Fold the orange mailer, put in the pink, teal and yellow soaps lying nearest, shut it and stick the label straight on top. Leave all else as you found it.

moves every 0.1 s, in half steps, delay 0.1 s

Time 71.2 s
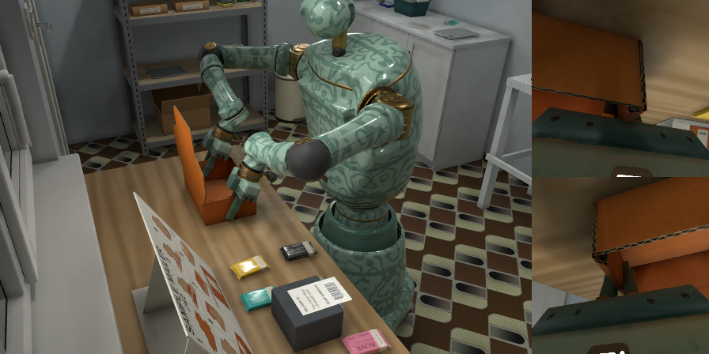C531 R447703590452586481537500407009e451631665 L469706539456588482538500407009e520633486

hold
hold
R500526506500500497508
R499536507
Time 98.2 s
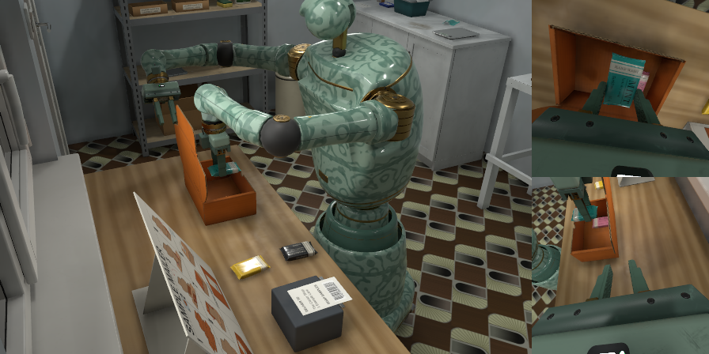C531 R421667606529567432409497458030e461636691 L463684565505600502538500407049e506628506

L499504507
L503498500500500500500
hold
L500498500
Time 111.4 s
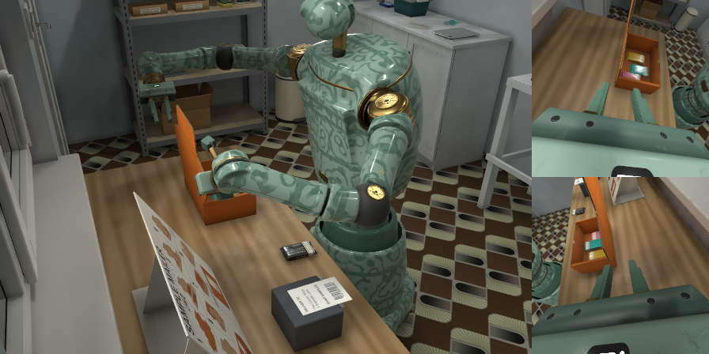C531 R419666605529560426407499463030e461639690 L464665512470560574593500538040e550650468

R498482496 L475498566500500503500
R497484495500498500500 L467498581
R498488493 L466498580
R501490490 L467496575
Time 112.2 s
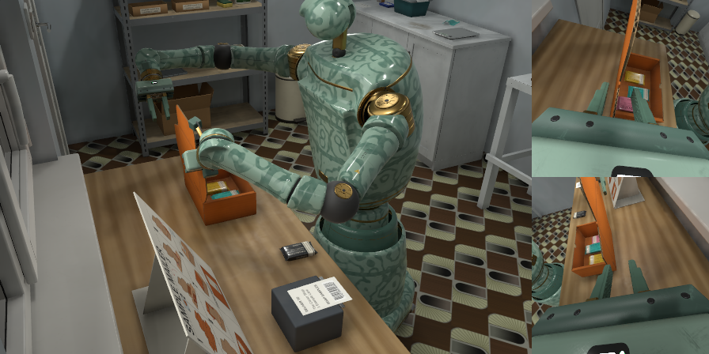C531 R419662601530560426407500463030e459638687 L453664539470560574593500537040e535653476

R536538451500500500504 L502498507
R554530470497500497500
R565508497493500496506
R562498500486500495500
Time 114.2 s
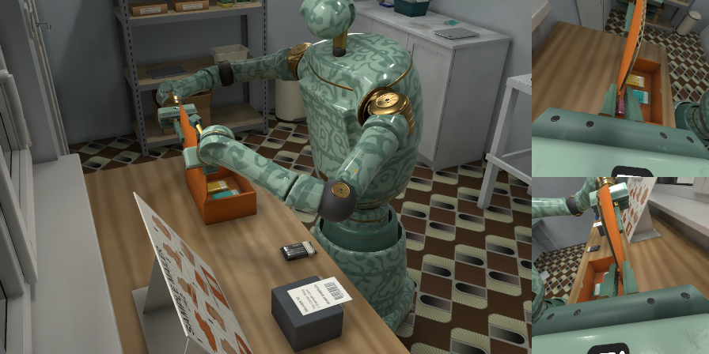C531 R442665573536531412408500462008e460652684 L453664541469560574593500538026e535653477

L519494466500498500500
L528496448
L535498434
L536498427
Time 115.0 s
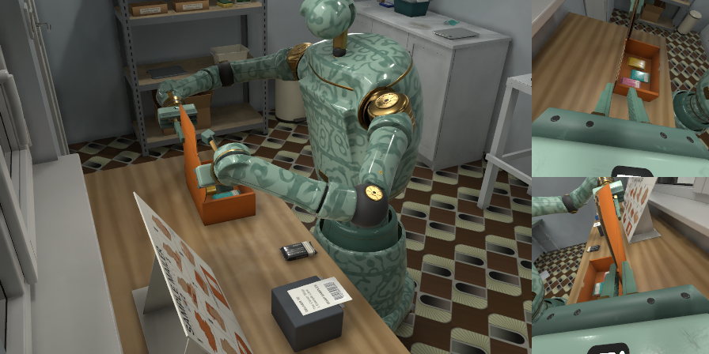C531 R442666573536531412408500462008e460652684 L462663514468560574592501540026e550650469

L458510481
L455514526
L471516560499500499505
L502510555
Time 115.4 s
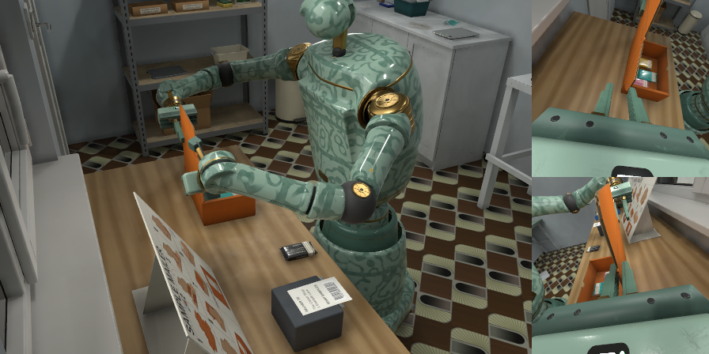C531 R442666573536531412408500462008e460652684 L455666516468560574592500539026e544650471

L528504541500500500508
R507500493500500500500 L532504545
L528504552501500501504
L516504560
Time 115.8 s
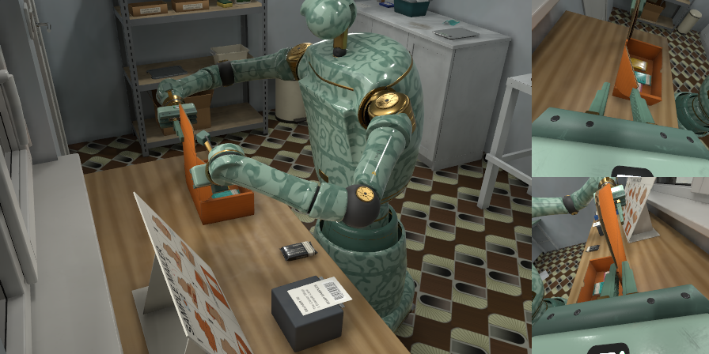C531 R441665574535531412407500463008e461652684 L461666526469560574592500539041e546653471

L503502559
R505500494 L492502557
L486500552
L489498533
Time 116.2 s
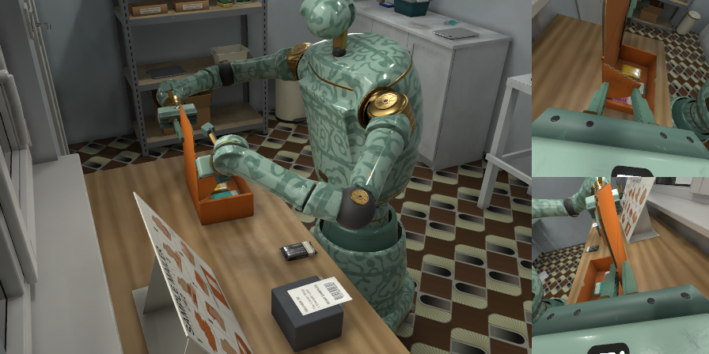C531 R441666574535531412407500463008e460652684 L459667537468560573592500540040e543655473

L497498516
hold
hold
hold
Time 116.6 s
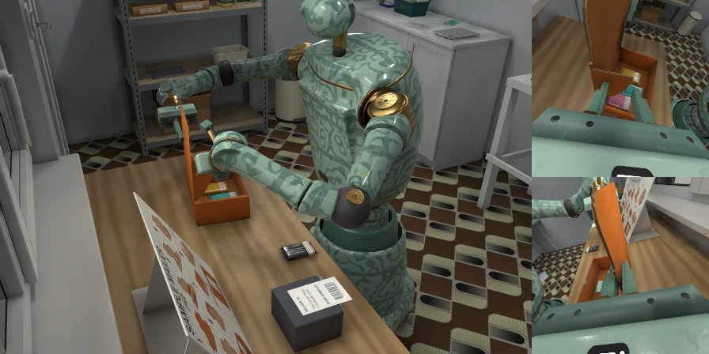C531 R441666574535531411407500463008e461652684 L459667539468560573592500540040e542655474

hold
hold
L502500504
L509500505
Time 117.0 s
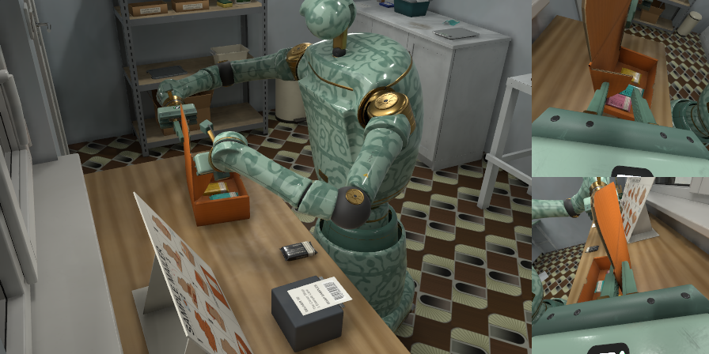C531 R441666574535531412407500463008e461652684 L459667539468560573592500540040e542655474

L519500509500502500503
L523500510
L523498513
L523498513
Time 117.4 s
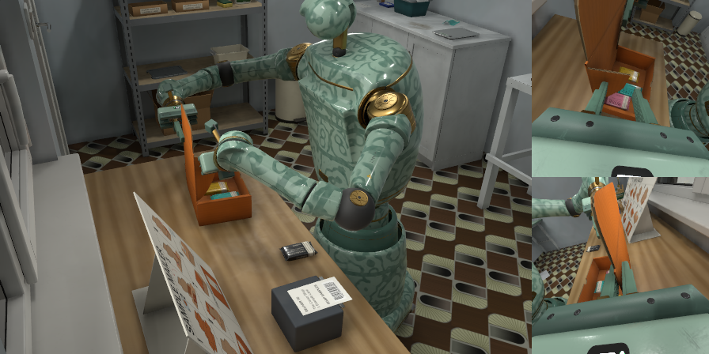C531 R442666574536531412408500462008e460652684 L462667540468560573592500540043e544656473

L523498510
hold
L507500504
L503500503
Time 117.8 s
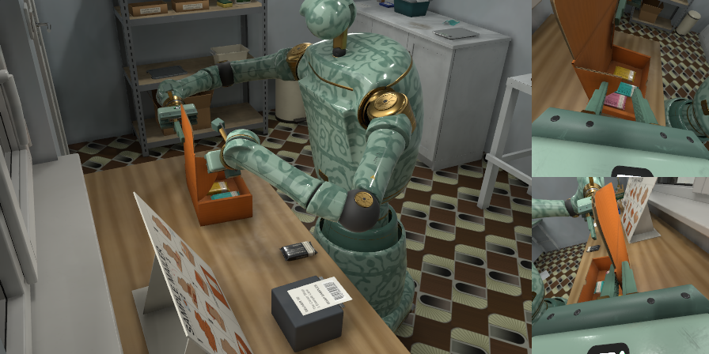C531 R442666574536531412408500462008e460652684 L466667541468560573592501540043e546656472

hold
hold
L499498504500514500500
L497498506500524500475
L489498503500518500500
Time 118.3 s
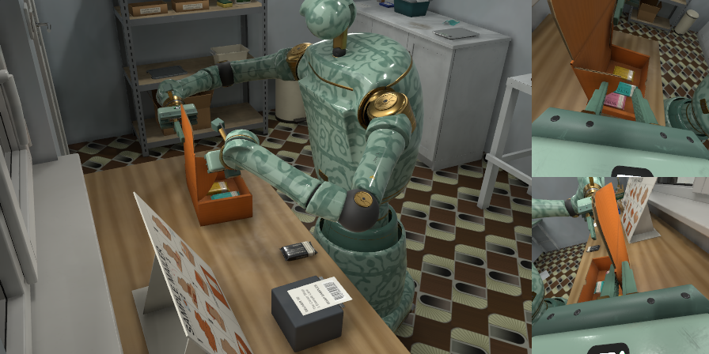C531 R442665574536531412408500462008e460652684 L465667542473560575594500534042e543655473

L482500500500506500471
L477500496
L477498493
L484498494
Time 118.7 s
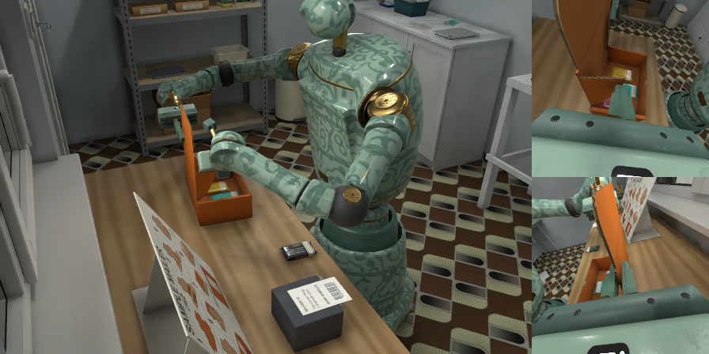C531 R442666573535531412407500463008e460652684 L462667541477560577596500528000e539654475

hold
hold
hold
R516500503497498516500 L509506502495502514500
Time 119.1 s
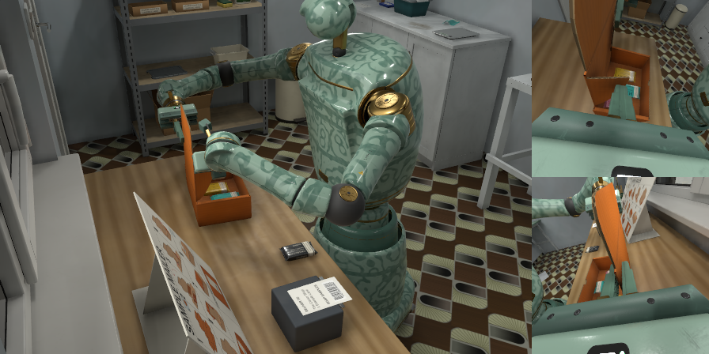C531 R442666573535531412407500463008e460652684 L460667541477560577596500529000e539654475

R530502508492498530500 L519512503492504530500
R536504511492500536500 L524516506489504536500
R534508509492500536500 L526518507489502536500
R532510510492498536500 L525522509489500536500
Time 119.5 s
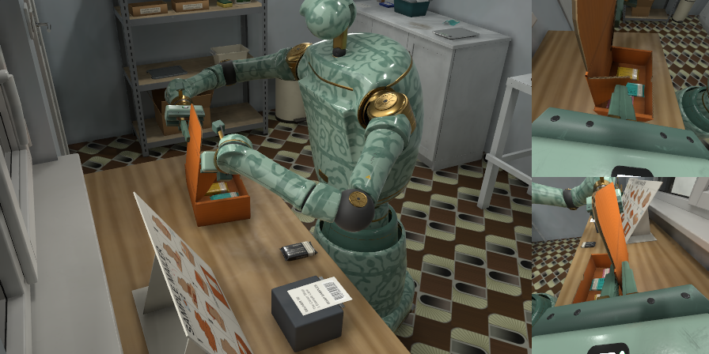C531 R447666575528532410409478464008e464653691 L464670541466559574594522526000e548658472

R532512510491498534500 L525522509491500534500e552530493
R530516508491498534500 L525524509491502534500
R530518508492500536500 L522524509491502534500
R527520508492500536500 L517526508492500536500
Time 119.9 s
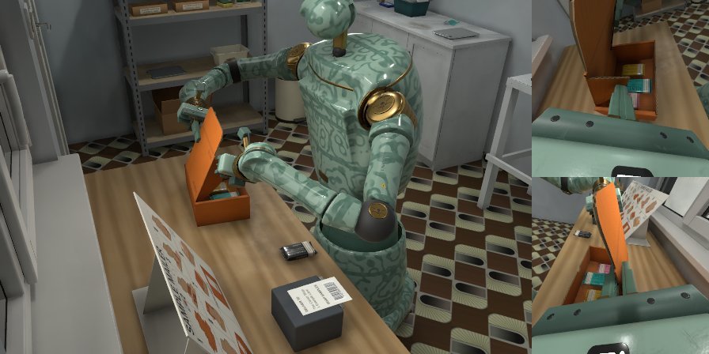C531 R453669577521531407417455466008e468654695 L468674542452554570586545524000e557663471

R525522509492500536500 L516528506492500536500
R523524507492500536500 L516530506491502534500
R522524506493500532500 L513528506490502532500
R514514505495498520500 L509516505494500519500
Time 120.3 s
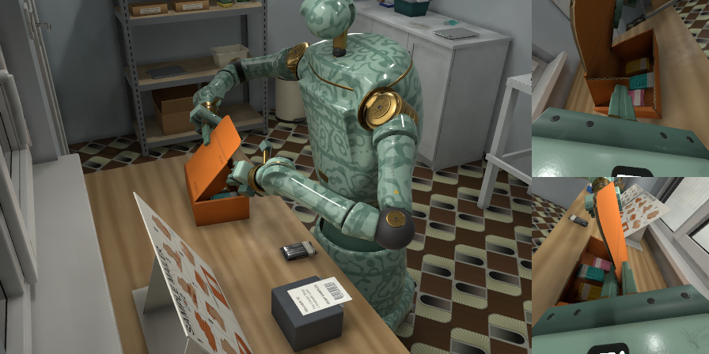C531 R459674578512528405435430471008e473656701 L472681544438542566568570519000e569669471

R506506503
hold
L500500500500500500500
hold
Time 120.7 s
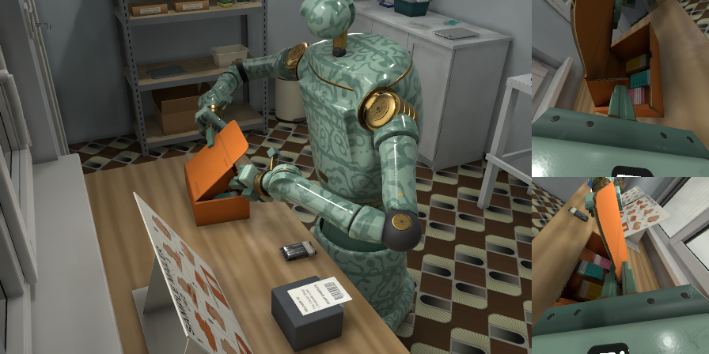C531 R460675579511527404439426472008e474656702 L473683544435540565564575518000e571669471

hold
L507468466501498490540
L513436434500494479540
L507414444494488468539
L493406475487482461512
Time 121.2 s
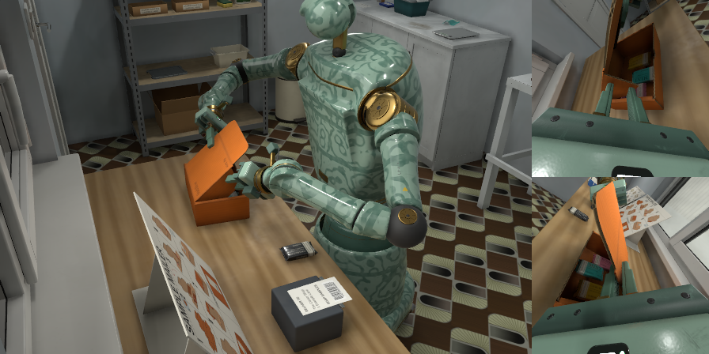C531 R460675579511527404439426472008e474656702 L474676537437545564569570519039e572663468

L484406497478478456500
L484414512471474452511
L489434542465474452500
L495450565459476455503
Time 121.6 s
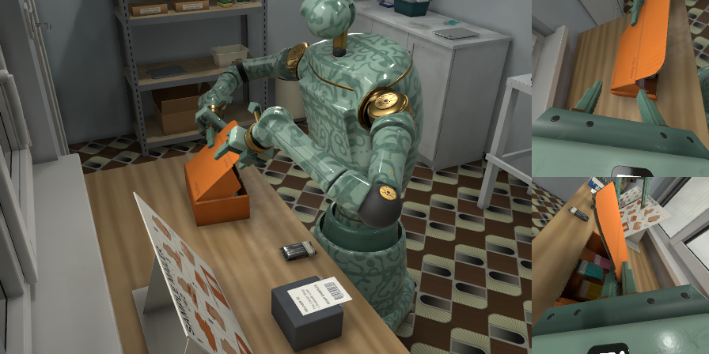C531 R460675579511527404439426472008e474657702 L472657535448572546585548523062e552647467

L491472578457478461500
L483490584457482464500
L471506589461486465500
L463512585464490471500
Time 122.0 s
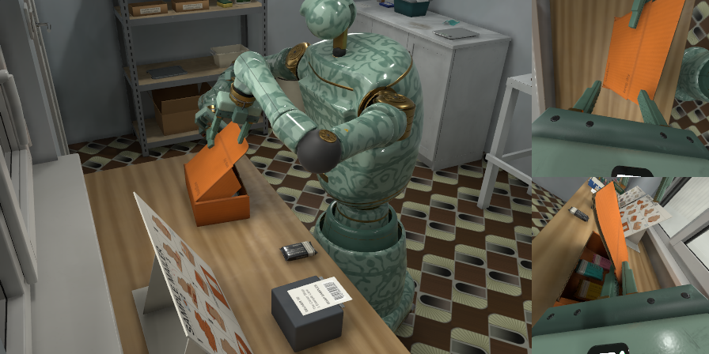C531 R460675579511527404439426472008e473657701 L469651554472596509593525526065e516618492

L475508555478496483500
hold
hold
L501500499
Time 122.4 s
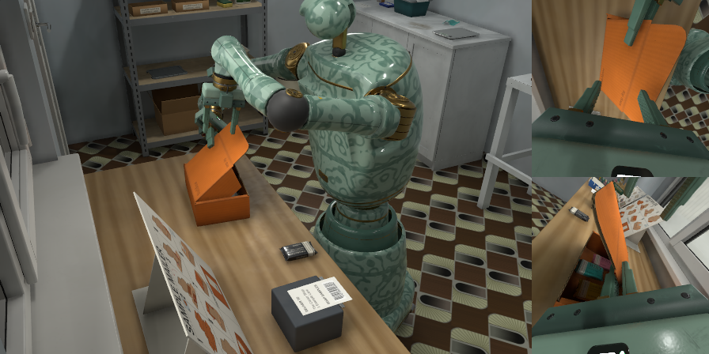C531 R460675579511527404439426472008e474657702 L465653563483598495595518526065e510612504

hold
L503504503
L519520506
L533536511
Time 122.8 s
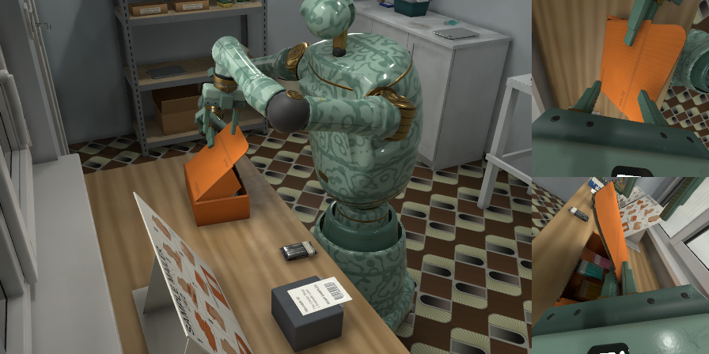C531 R460675579511527404439426472008e474657701 L465653564483598496595518526065e510613504

L533540511
L525540509501500499500
L514542505
L509544502
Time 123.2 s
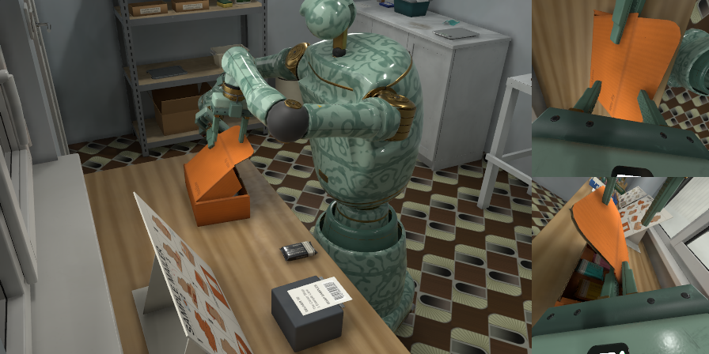C531 R460675579512528405440425471008e474657702 L471662566483598496595518526064e509619501

L503544500
L496542499
L490538496499500501500
L484532497
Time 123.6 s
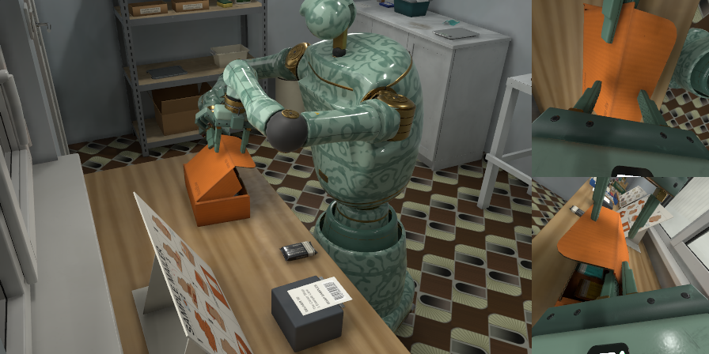C531 R460675579512528405440425471008e473657701 L471669565483598496595517526065e509623501

L480528495499500507500
L478524494496500513487
R503498500499502501500 L483518495495500517500
R506500500499500504500 L488516495494500519489
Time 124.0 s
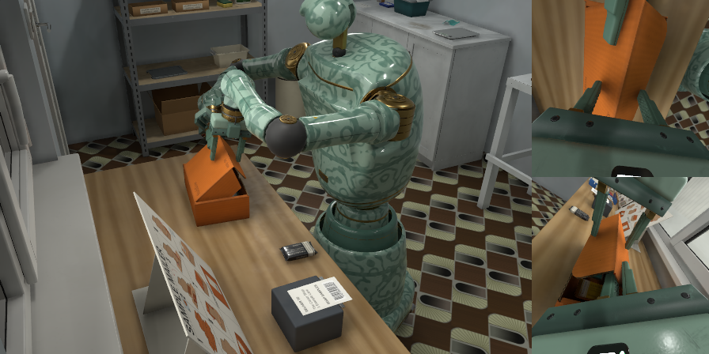C531 R460675579511528405439426471008e473656702 L467675565478598495594522526054e508626501

R507504501496500507500 L490520496494500522500e501518496
R507508501495500512500 L494526497494500524497e501518496
R513516504494500522500 L499532499493500529500e500506500
R517522505493500529500 L506538500492500530504e499494504
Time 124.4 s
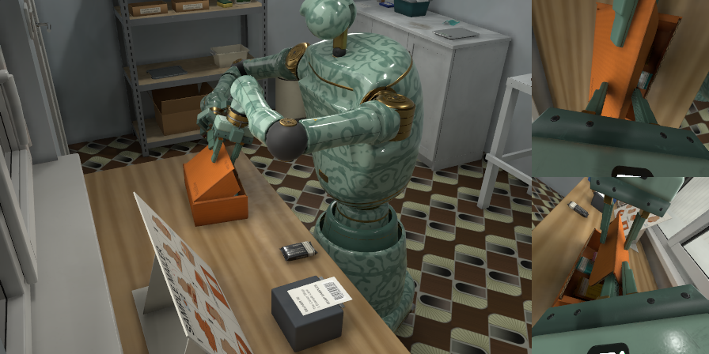C531 R461677579509526404445421473008e475657702 L465678564462592491589539525042e509628500

R517526505492500530500 L510540501492500530500e495488512
R514526505493498529500 L511534502493500526500e492482517
R511516502497498519500e510512504 L519514503499500501500e496476510
R504504501499500504510e501500501 L526494504506500476514e504476498
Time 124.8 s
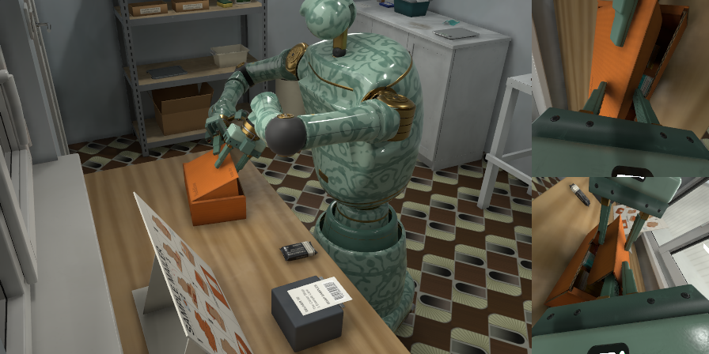C531 R463682580503521402464409479008e479662704 L467684565442580485577560522047e508625502

Re499496501 L526492507509500466500
R500502508 L519498506511500464503
R501498547501500501500 L514504505510500468500
R500492586501500501503 L511504502507500474500
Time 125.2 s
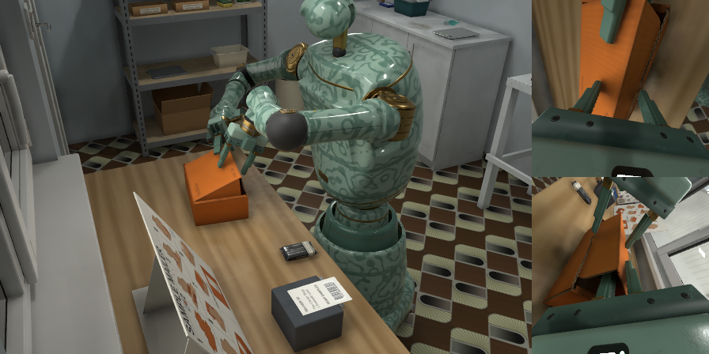C531 R464683582503520402466408480018e482661708 L472684566463592491589538525065e509623501

R505490593 L509504502503500484500
R506492578500498500506 L506506503502500491500
R495492557e537472531 L503510500503500494500
R480490544500500497511e525482520 L503512500501500496500
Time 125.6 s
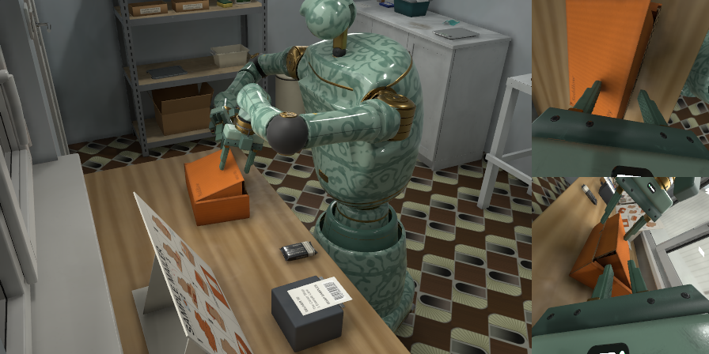C531 R464681599503521402466408480027e492654717 L473685566472596493592529525065e509624500

R472488537501502493500e518488513 L503514500500500494500
R472488534502504489514e513490509 L503514500500500494500
R470488530503506484500e510488509 L503516500501500496500
R469486526503508481517e504488504 L503516500501500496500
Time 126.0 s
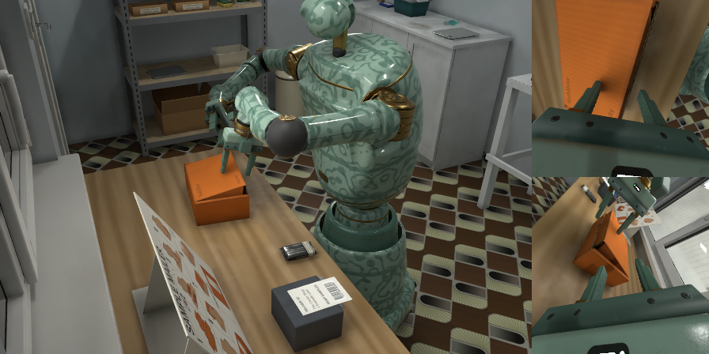C531 R458678608502522402460411479052e497650721 L474688567476597494594524525064e509627500

R464484522504508477500 L503516500
R463486518506510473521 L501516501501500496500
R459484509505512470500 L501518501
R456484504505514470500 L503516500
